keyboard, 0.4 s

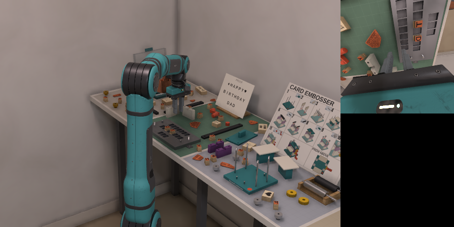R 41 1013 2273, -1 100 0, -78 0 -63, 24. Camera 1904, 0 41 91, 100 0 0

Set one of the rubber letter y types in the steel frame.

> d73 f4 w76 q7
